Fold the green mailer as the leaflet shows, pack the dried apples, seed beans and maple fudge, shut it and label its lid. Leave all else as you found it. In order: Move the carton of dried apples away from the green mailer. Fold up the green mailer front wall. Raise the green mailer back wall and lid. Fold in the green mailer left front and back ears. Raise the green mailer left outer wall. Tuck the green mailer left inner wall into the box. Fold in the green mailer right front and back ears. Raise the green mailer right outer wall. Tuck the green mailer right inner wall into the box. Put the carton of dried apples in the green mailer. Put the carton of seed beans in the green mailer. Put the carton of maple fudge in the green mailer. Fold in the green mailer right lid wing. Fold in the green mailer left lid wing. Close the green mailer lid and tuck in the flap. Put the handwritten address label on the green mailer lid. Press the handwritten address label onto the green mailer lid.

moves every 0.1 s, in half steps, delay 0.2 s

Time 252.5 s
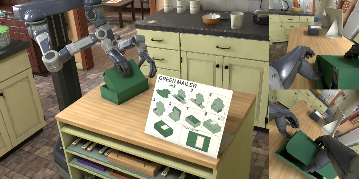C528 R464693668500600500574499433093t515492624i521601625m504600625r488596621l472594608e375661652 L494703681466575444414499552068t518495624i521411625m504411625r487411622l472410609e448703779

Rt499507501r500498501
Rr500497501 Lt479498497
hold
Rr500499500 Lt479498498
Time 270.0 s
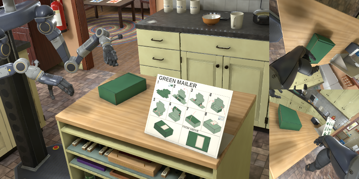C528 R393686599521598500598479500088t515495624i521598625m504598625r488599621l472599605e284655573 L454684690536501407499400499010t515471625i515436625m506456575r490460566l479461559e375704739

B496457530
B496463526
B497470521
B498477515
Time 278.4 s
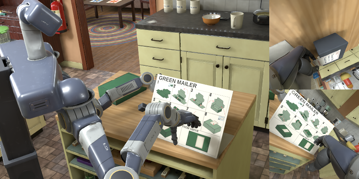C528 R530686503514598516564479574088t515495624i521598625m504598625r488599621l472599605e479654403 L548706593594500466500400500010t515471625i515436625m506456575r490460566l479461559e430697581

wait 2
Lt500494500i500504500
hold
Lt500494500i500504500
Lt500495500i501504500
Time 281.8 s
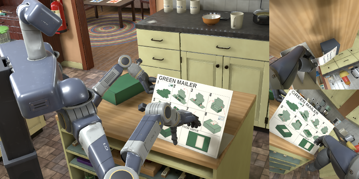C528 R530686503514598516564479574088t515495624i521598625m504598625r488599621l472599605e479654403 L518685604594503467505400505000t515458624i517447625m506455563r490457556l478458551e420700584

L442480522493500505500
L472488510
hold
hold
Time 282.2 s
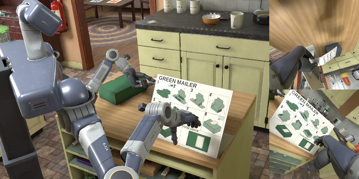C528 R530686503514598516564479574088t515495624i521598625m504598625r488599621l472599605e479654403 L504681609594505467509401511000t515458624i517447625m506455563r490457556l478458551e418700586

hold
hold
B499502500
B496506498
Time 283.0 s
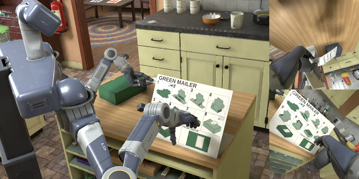C528 R528686504513598516564479574088t515495624i521598625m504598625r488599621l472599605e476654404 L503681610594505466509401511000t515458624i517447625m506455563r490457556l478458551e416700588

B474537490
L497500501 B471542489
B468546487
B465550486
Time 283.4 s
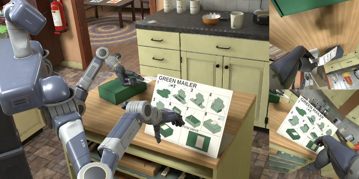C528 R513686508514598516566479572088t515495624i521598625m504598625r488599621l472599605e459654410 L490681615593505463509401511000t515458624i517447625m506455563r490457556l478458551e404700595

B463553486
B462556485
B461557484
B460558484
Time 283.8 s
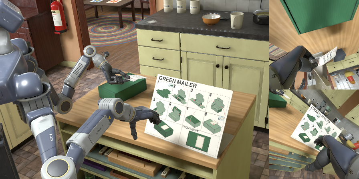C528 R490686516515598515569479569088t515495624i521598625m504598625r488599621l472599605e432654420 L472681624591505459510401510000t515458624i517447625m506455563r490457556l478458551e384700607

B460558484
B461557484
B462555485
B463553486
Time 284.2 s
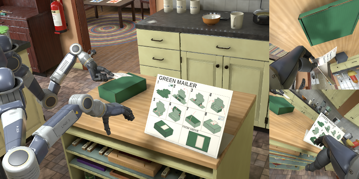C528 R460686528516598514572479566088t515495624i521598625m504598625r488599621l472599605e393655437 L448681637589505454510401510000t515458624i517447625m506455563r490457556l478458551e357700627

B465550486
B468546487
B471542488
B474537490
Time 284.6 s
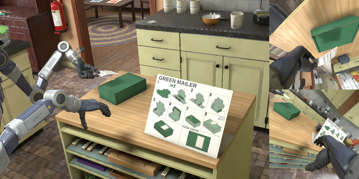C528 R440686538516598514575479563088t515495624i521598625m504598625r488599621l472599605e373655447 L431681647587505451511401509000t515458624i517447625m506455563r490457556l478458551e343700638

B478531492
B483525493
B487519494
B491513496
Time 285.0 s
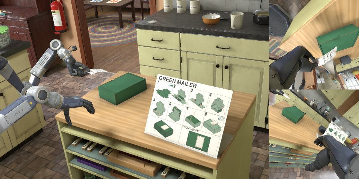C528 R423686546517598513577479560088t515495624i521598625m504598625r488599621l472599605e353655458 L418681656586505448511401509000t515458624i517447625m506455563r490457556l478458551e329700649

B496506499
B499505497
B500511491
Lt503490497i502510496 B501522482
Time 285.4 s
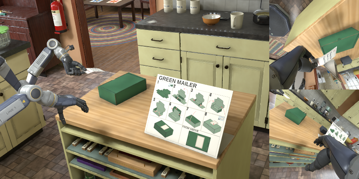C528 R417686550517598513578479559088t515495624i521598625m504598625r488599621l472599605e346655462 L413681659585505447511401509000t515458624i517447625m506455563r490457556l478458551e325700654

B502532473
B502542465
B502550459
B503556453
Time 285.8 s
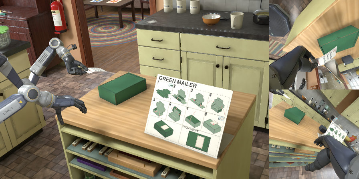C528 R414686550517598512581479555088t515495624i521598625m504598625r488599621l472599605e339654468 L416681660582505443512401508000t515458624i517448625m506455563r490457556l478458551e327700660

B504560449
B505564446
B505567444
B505567444
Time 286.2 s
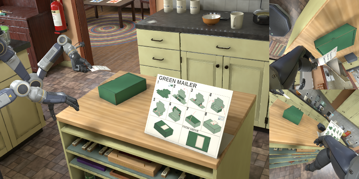C528 R405686558519598510587479544088t515495624i521598625m504598625r488599621l472599605e319654486 L422681666573505432513401507000t516458624i517448625m506455563r490457556l478458551e334700678

B505566445
B504563447
B504558451
B503551457
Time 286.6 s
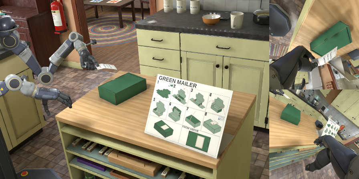C528 R395686568520598506594479528088t515495624i521598625m504598625r488599621l472599605e298655511 L430681672561505421514401505000t516458624i517448625m506455563r490457556l478458551e346700698

B503544463
B502535470
B501526478
B500516487
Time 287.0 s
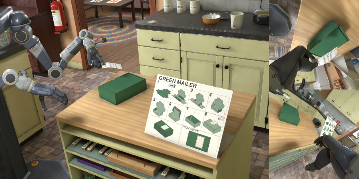C528 R389686577521598503597479515088t515495624i521598625m504598625r488599621l472599605e285655534 L438681675550505413514401503000t516458624i517448625m506455563r490457556l478458551e358700712

B500507494
B500505496
B500511492
B501521485
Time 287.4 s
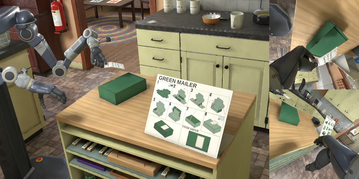C528 R388686580521598502597479511088t515495624i521598625m504598625r488599621l472599605e281655542 L441681676545505411514401502000t516458624i517448625m506455563r490457556l478458551e362700717

B501530478
B502538473
B502544468
B503550463
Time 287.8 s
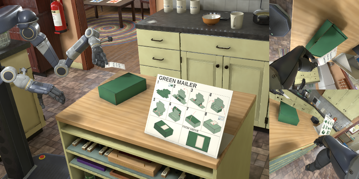C528 R386686583521598502597479506088t515495624i521598625m504598625r488599621l472599605e279654550 L443681676542505409514401501000t516458624i517448625m506455563r490457556l478458551e367700722

B503555459
B503560456
B504564453
B504567451
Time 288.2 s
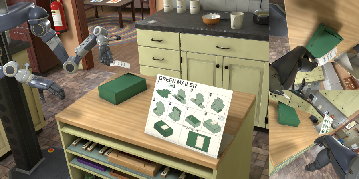C528 R384686594521598499598479496088t515495624i521598625m504598625r488599621l472599605e273654572 L451681680532505405514401500000t516458624i517448625m506455563r490457556l478458551e379700734

B505569450
B505570449
B505570448
B504569449
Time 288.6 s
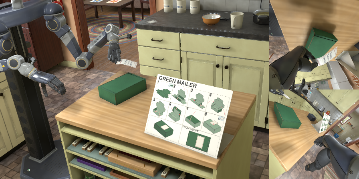C528 R382686609521598496596479482088t515495624i521598625m504598625r488599621l472599605e270655604 L461681684517505402514401498000t516458624i517448625m506455563r490457556l478458551e399700747

B504566452
B504563454
B504559457
B503554460
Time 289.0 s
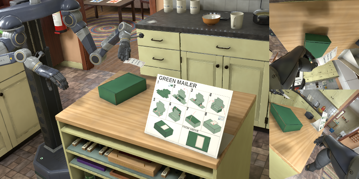C528 R383686624520598493592479467088t515495624i521598625m504598625r488599621l472599605e271655636 L473681687502505400514401496000t516458624i517448625m506455563r490457556l478458551e421700758

B502548465
B502541470
B502534475
B501526480
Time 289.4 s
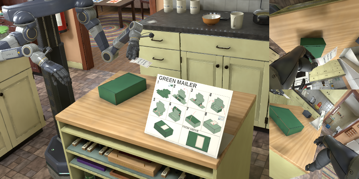C528 R386686636519598490587479456088t515495624i521598625m504598625r488599621l472599605e276655662 L483681687490505401513401494000t516458624i517448625m506455563r490457556l478458551e439700765

B500519486
Lt503489496i501509496 B500510493
hold
hold
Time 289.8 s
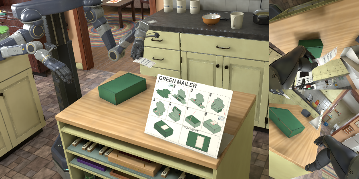C528 R388686642518598489584479451088t515495624i521598625m504598625r488599621l472599605e279655674 L487681687483505402513401493000t516458624i517448625m506455563r490457556l478458551e449700767

hold
hold
hold
hold
